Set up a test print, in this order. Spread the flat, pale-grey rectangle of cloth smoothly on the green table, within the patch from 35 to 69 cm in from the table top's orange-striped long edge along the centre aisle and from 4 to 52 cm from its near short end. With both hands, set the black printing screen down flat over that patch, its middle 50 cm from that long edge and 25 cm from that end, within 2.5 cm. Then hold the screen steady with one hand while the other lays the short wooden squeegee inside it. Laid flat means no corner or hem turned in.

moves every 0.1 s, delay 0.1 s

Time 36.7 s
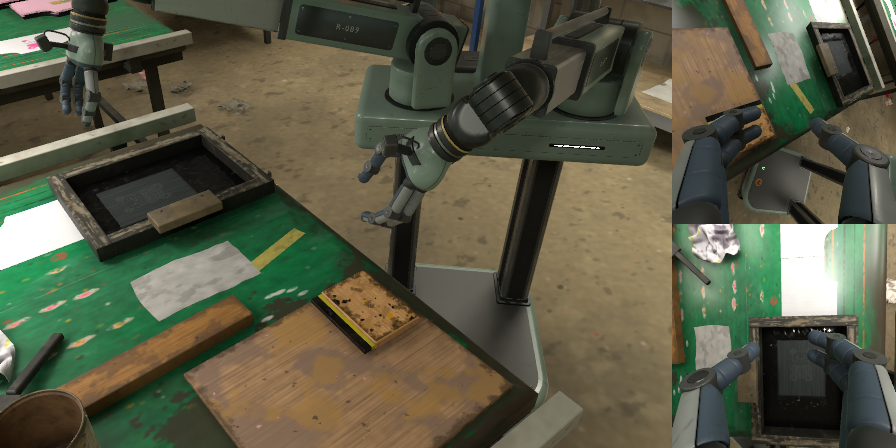C538 R376627497475593472436506577053t500464645i512534646m488534646e416577516 L507630429441577525483458589049t500536645i512469646m488469646e562589433

R467450564497502508500 L434472552493496486500
R471450565498502508500 L438468554492496489500
R474450565498501508500 L441465556491495490500
R479455559498501508500 L444463558490494493500
R484461551499501507500 L447462560490493494500
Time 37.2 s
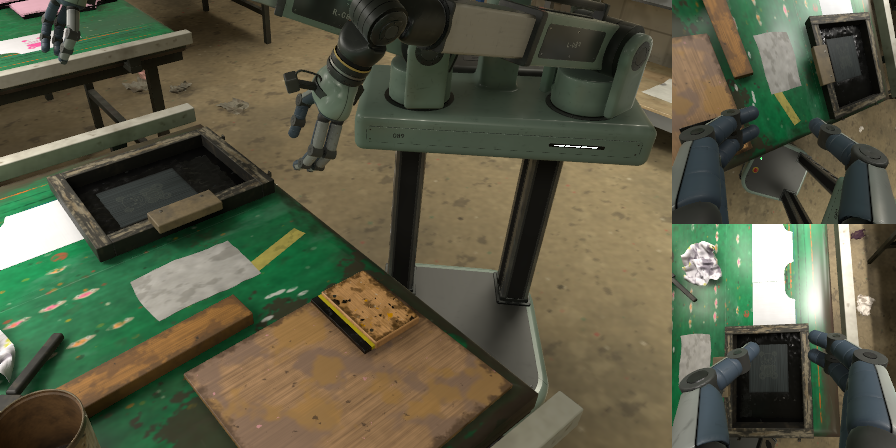C538 R361605525464587468437502578054t500464645i512534646m488535646e407560544 L479617452456589511470474592055t500537645i512464646m488464646e525570459

R490472537499501505500 L450465563491493496500
R494480525 L453469566491493497500
R497489513500500502500 L455474570491492498500
L457478573491492498500
L460479576491492499500
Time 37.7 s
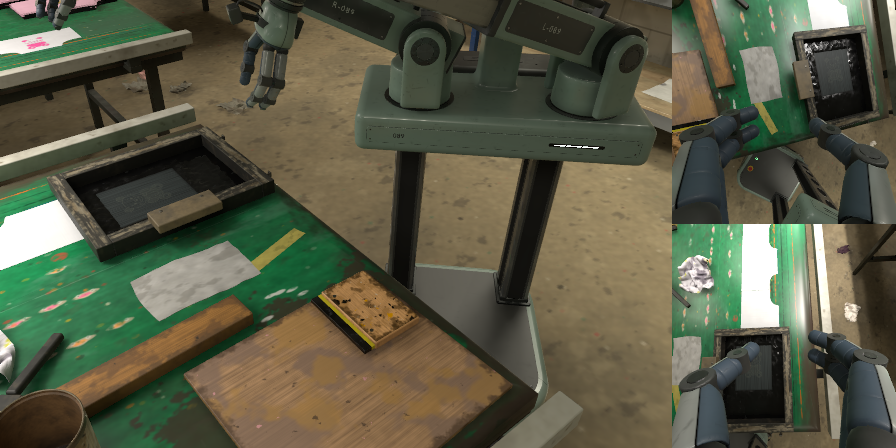C538 R357598536459585467438500578054t500464645i512534646m488535646e406554553 L460606476461592496460487591055t500537645i512464646m488464646e508560483

L464480576491492500500
L469482572492493502500
L475484564493494503500
L482487550495496503500
L488490535497497502500
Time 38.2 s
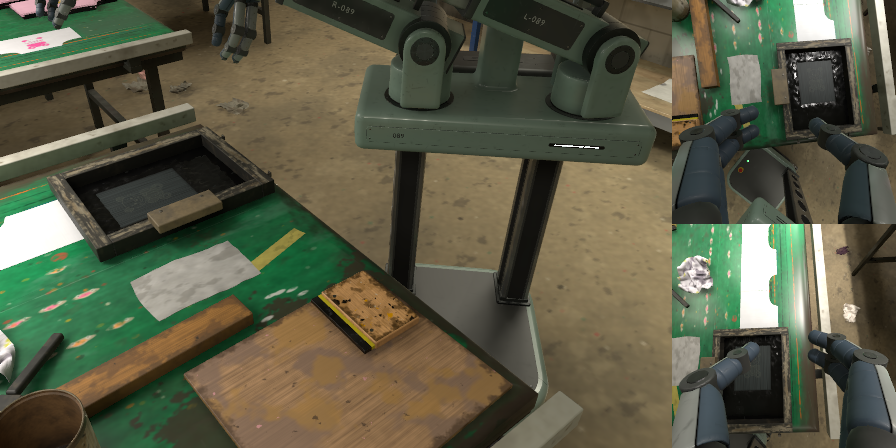C538 R357598536459585468438500578054t500464645i512534646m488535646e406554553 L445599506461590481450497587055t500537645i512464646m488464646e492553520

L494493519
L498496508
hold
hold
L501499499
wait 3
R502498498 L502498498
hold
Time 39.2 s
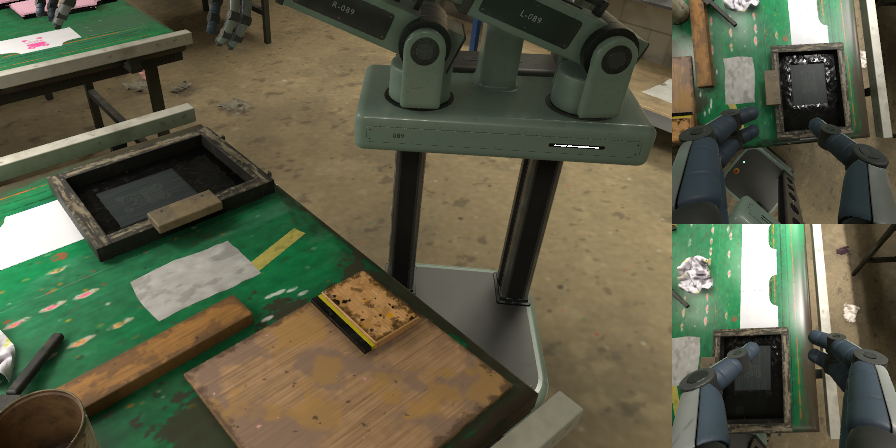C538 R357598536459585468438500578054t500464645i512534646m488535646e406554553 L443597512461590479449498586055t500537645i512464646m488464646e491552525

hold
L501499498
R501498499
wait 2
R501499499
R501502499e499504500 L501502499e499504500
R501507499e499509500 L501507499e500508501
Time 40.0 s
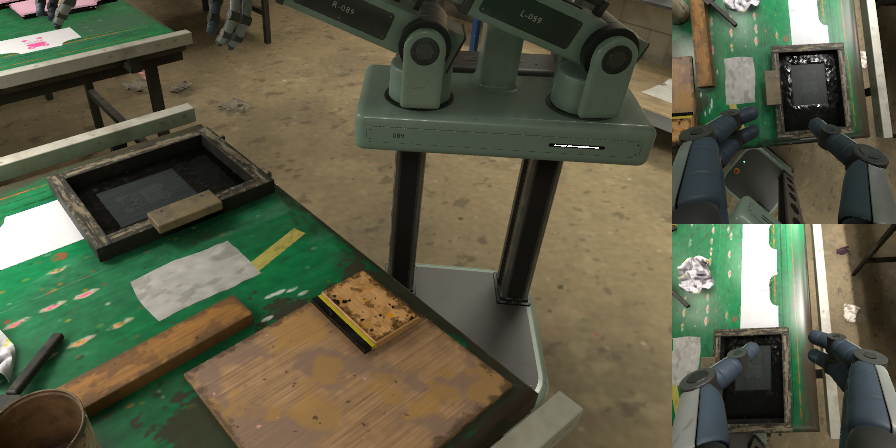C538 R358597536459585468438500578054t500464645i512534646m488535646e406554553 L444597511461590479449498586055t500537645i512464646m488464646e491552525

R501512499e499514500 L501513499e500514501
R501517499e499519500 L501517499e499519500
R501522499e499523500 L501522499e500524501
R501527499e499528500 L501527499e500528501
R501532499e500533500 L501532499e500533501
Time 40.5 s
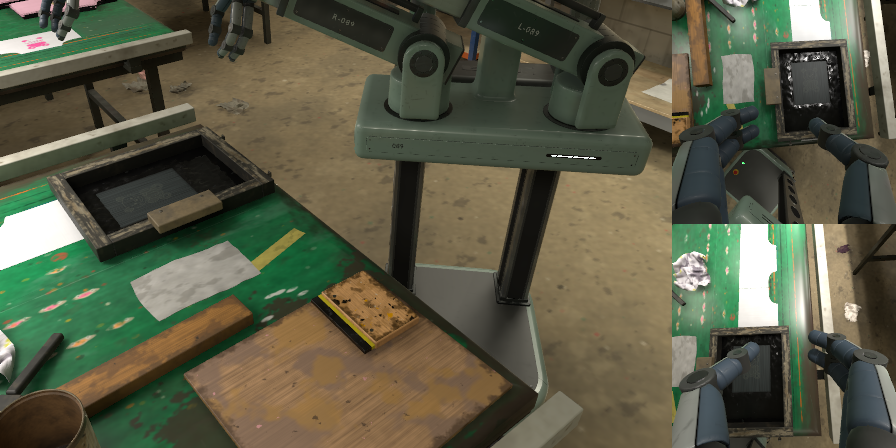C538 R358606536459585468438500578054t500464645i512534646m488535646e406562553 L444605511461590479449498586055t500537645i512464646m488464646e491560525

R501534499e500535500 L501535499e500535501
R501533499e500534500 L501534499e500535501
R501530499e499532500 L501531499e500532501
R501529499e499531500 L501530499e500531501
R501529499e499530500 L501529499e500530501
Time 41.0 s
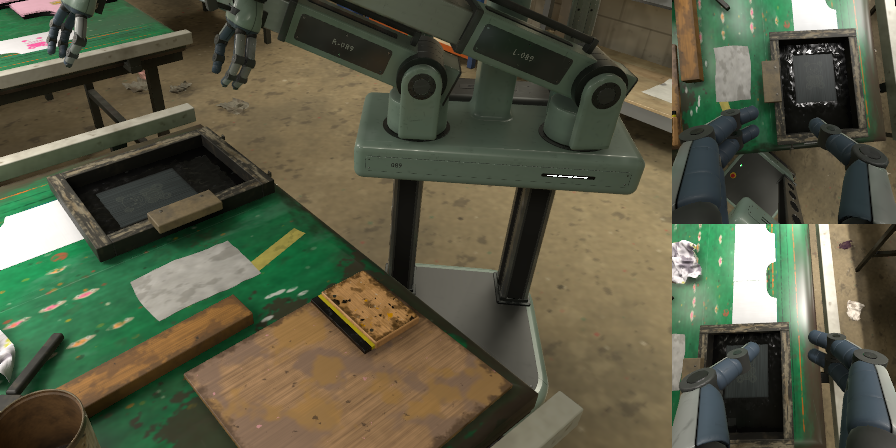C538 R358618536459585468438500578054t500464645i512534646m488535646e406573553 L444618511461590479449498586055t500537645i512464646m488464646e491571525

R501526499e499527500 L501525499e500527501
R501525499e499527500 L501525499e500527501
R501526499e499528500 L501527499e500528501
R501528499e499530500 L501529499e500530501
R501529499e499531500 L501529499e500531501
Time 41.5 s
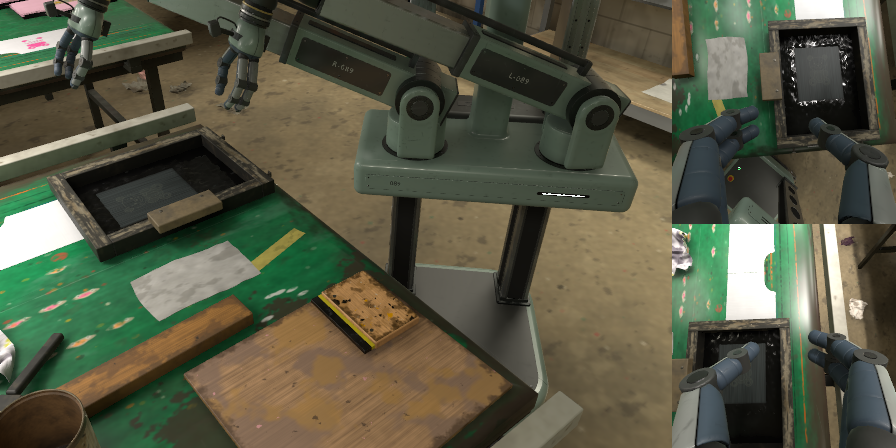C538 R358631536459585468438500578054t500464645i512534646m488535646e406587553 L444630511461590479449498586055t500537645i512464646m488464646e491585525

R501529499e499531500 L501529499e500531501
R501529499e499531500 L501529499e500531501
R501529499e499531500 L501530499e500531501
R501529499e499531500 L501529499e500531500
R501529499e499530500 L501529499e500531500
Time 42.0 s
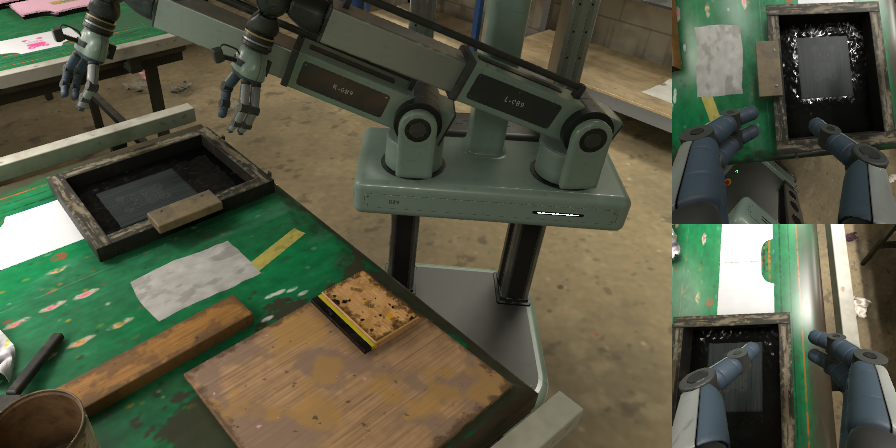C538 R358643536459585468438500578054t500464645i512534646m488535646e406600553 L444643511461590479449498586055t500537645i512464646m488464646e491597525

R501529499e499531500 L501530499e500531501
R501529499e499530500 L501529499e500531501
R501529499e499530500 L501529499e500531501
R501529499e499530500 L501529499e500531500
R500528499e499530500 L501528499e500530501
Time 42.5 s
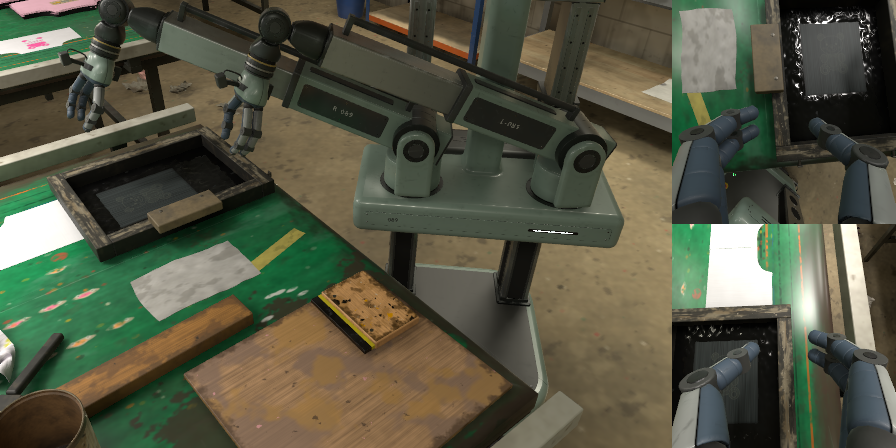C538 R358654536459585468438500578054t500464645i512534646m488535646e406610553 L444654511461590479449498586055t500537645i512464646m488464646e491607525

R500529499e499530500 L501529499e500531501
R501529499e499530500 L501529499e500531500
R501528499e500530500 L501529499e500530501
R501526499e500528500 L500527499e499529501
R501522499e499525500 L500523499e499525501
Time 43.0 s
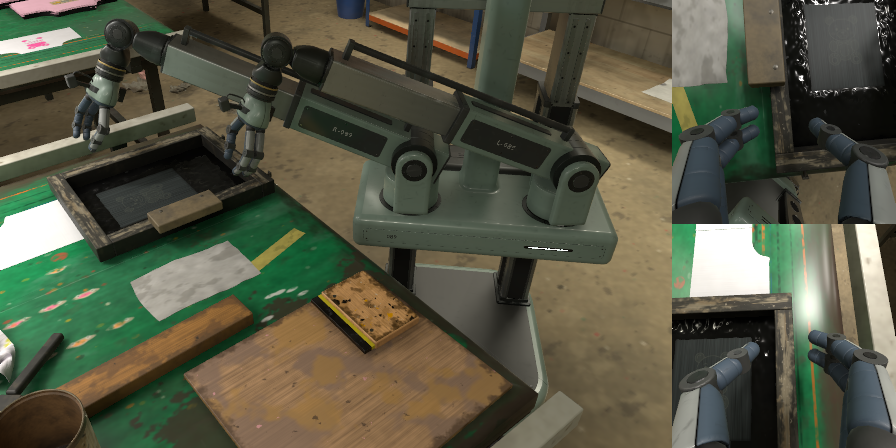C538 R358668535459585468438500578054t500464645i512534646m488535646e406624553 L444667511461590479449498586055t500537645i512464646m488464646e491622525

R501517499e499520500 L501518499e499520501
R501512500e499514500 L501512499e500514501
L501507499
R501503500
hold
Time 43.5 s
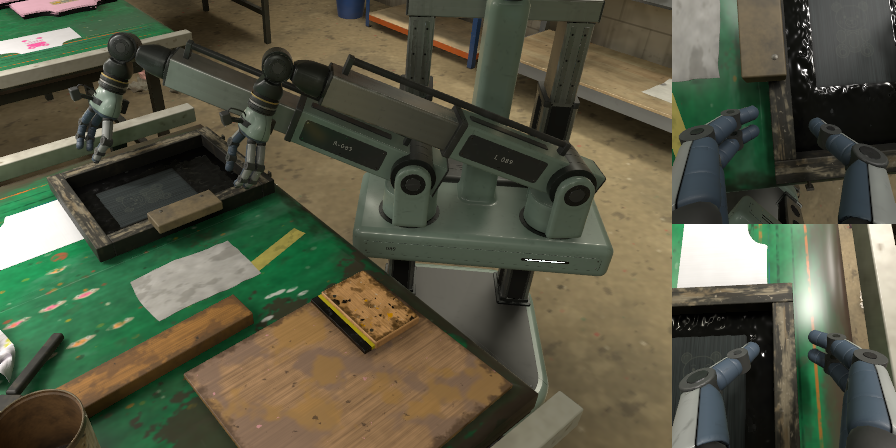C538 R358673536459585468438500578054t500464645i512534646m488535646e406629553 L444672511461590479449498586055t500537645i512464646m488464646e491627525

L501500500
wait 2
R500502498 L501502499
R499504497 L500505499500499500500
R498509495 L499510498
R496513494 L497514497
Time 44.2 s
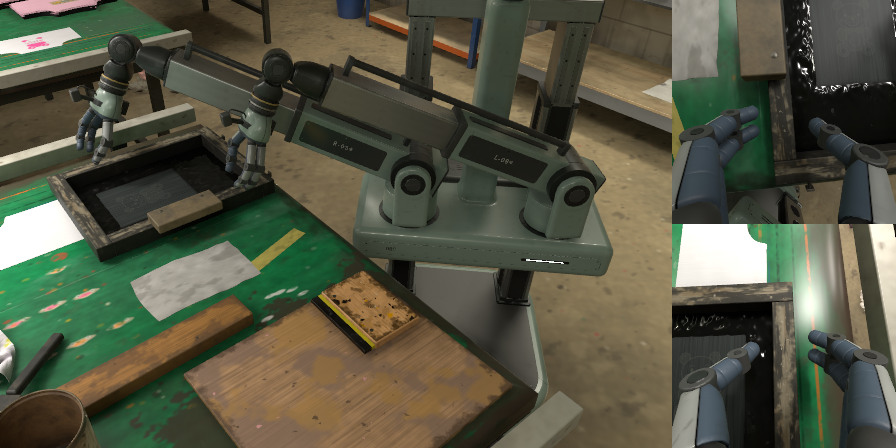C538 R357674535459585468438500578054t500464645i512534646m488535646e406630553 L444673511461590479449498586055t500537645i512464646m488464646e491628525

R495517493 L495518496500499501500
R493519493 L494520494
R493519493 L494520494
R494518494 L494518494
R495515495 L495515495
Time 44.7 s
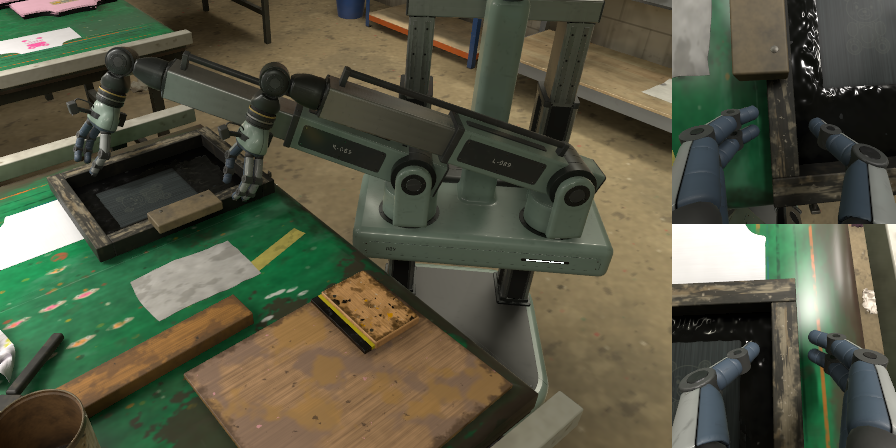C538 R355680533459585468438500578054t500464645i512534646m488535646e404636551 L442680510461589478448498585055t500537645i512464646m488464646e489634524

R496511496 L496511496
R498507497 L497506497
R499504498 L498504497
hold
hold
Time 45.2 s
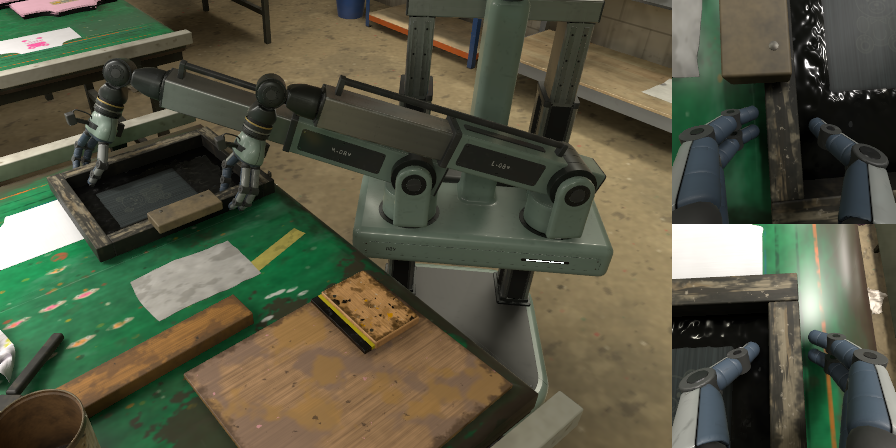C538 R353686532459585468438500578054t500464645i512534646m488535646e402640549 L440685508461589478448498585055t500537645i512464646m488464646e488638522

hold
hold
Rt500504500i500495500m500495500 Lt500495500i500505500m500505500
hold
Rt500505500m500495500 Lt500495500
Rt500504500i500495500m500495500 Lt500495500i500505500m500505500
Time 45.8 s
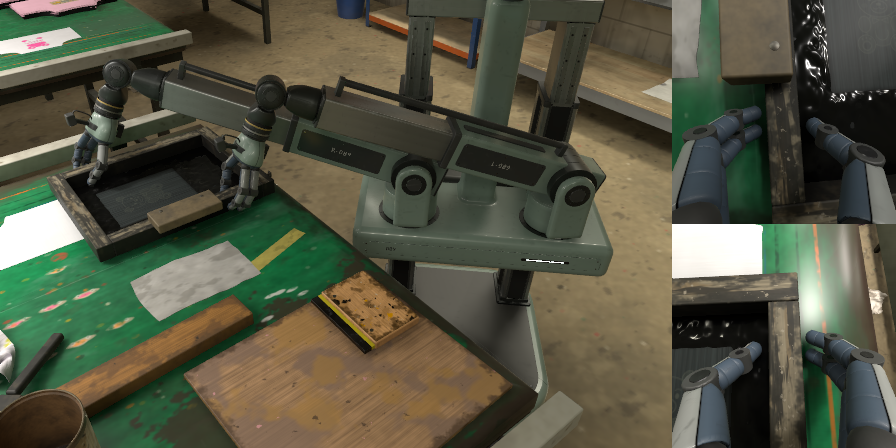C538 R353686532459585468438500578046t500467645i512530646m488531646e402641549 L440686508461589478448498585047t500532646i512468646m488468646e488639522

Rt500504500m500495500 Lt500495500i500505500m500505500
Rt500504500i500496500m500495500 Lt500495500i500505500m500505500
Rt500504500i500496500m500495500 Lt500495500i500505500m500505500
Rt500504500i500496500m500495500 Lt500495500i500504500m500504500
Rt500504500i500496500m500495500 Lt500495500i500505500m500504500
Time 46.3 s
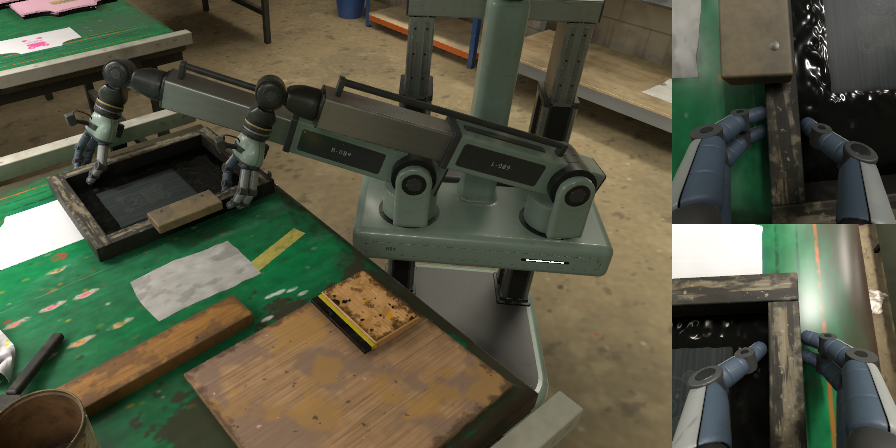C538 R353686532459585468438500578034t500473645i512525646m488524647e402641550 L440686508461589478448498585033t500525646i512475646m488475646e488639522

Rt500504500i500496500m500501500 Lt500495500i500499500m500504500
Rt500504500i500501500m500501500 Lt500498500i500499500m500504500
Rt500504500 Lt500494498i500505499m500503499
Rt500504499i500495499m500495499 Lt500483493i500515496m500513496
Rt500515494i500484495m500485495 Lt500472487i500523492m500521492
R500499499t500525488i500476492m500477492 Lt500470485i500525491m500524491
Rt500528485i500475490m500475490 Lt500470485
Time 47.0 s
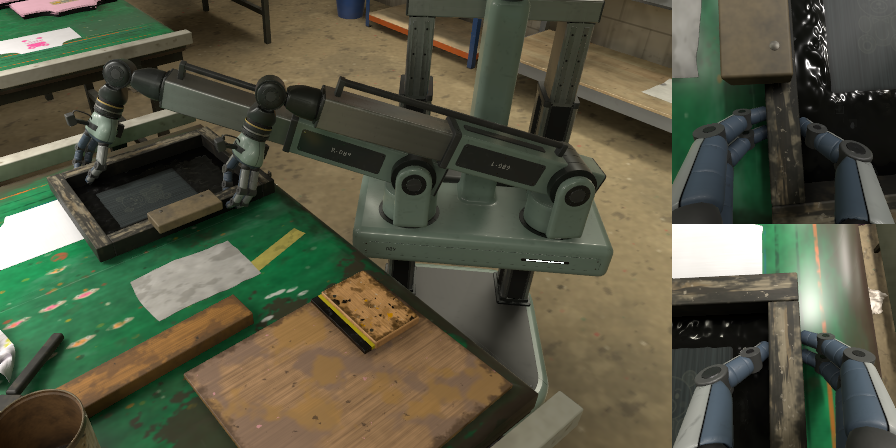C538 R353686532459585468438500578027t500479645i512523646m488523646e402641549 L440686508461589478448498585026t500521645i512476646m488478646e488639522

Rt500529486i500475491 Lm500524491
Rt500528486m500476491
R501498499i500475490
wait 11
L501498500
hold
hold
R501497499 L501497500
R501495499500499500500 L501495500500501500500
R502492498 L502492499
R503487497 L503487498
R506482495 L505482495
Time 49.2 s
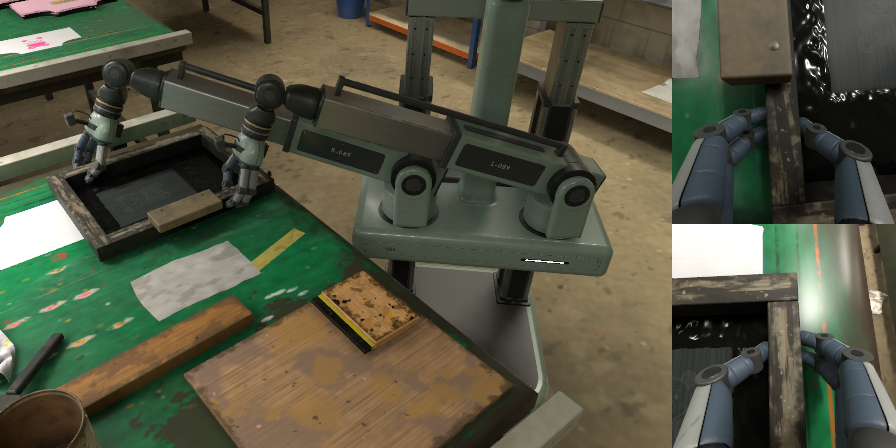C538 R353685531459585468437500578026t500479644i512522646m488522646e402639549 L440684508461589478448498585026t500521645i512476646m488479646e488637522

R507478493499499500500 L507478493500501500500
R508477492 L508476491
R508477491 L508477491
R507481493 L507482492
R505486494 L505486494
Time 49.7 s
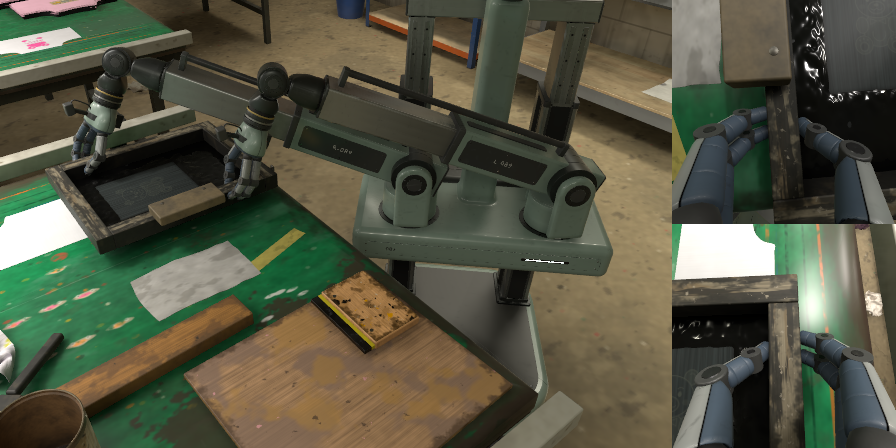C538 R356678529459585467437500578026t500479644i512522646m488522646e404634548 L442677505461590478448498585026t500521645i512476646m488479646e489632520

hold
R502494498
hold
hold
R504497496 L504497496
R507497491 L506497491
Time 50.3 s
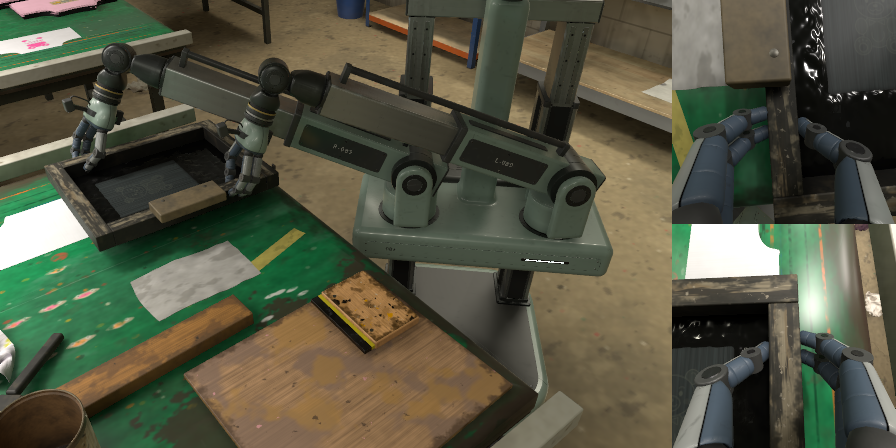C538 R356676527460585467437500578026t500479644i512522646m488522646e405632547 L443675504461590478448498585026t500521645i512476646m488479646e490630519

R512496482 L511496481
R516495474501500500500 L516496473
R521495465 L520495464501501501500
R524495459 L524495459
R526496456 L525495455
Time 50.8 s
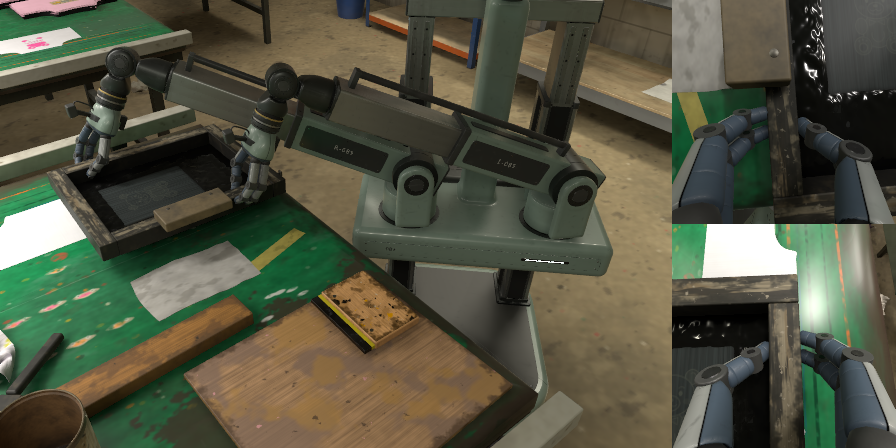C538 R362675519459585467437500578026t500479644i512522646m488522646e409631540 L448675495461590479448498586026t500521645i512476646m488479646e494629513

R527496455 L526496454500501500500
R527497454 L526497453
R527497454 L526498454
R527499455 L526499454
R526500456499500500500 L526500455
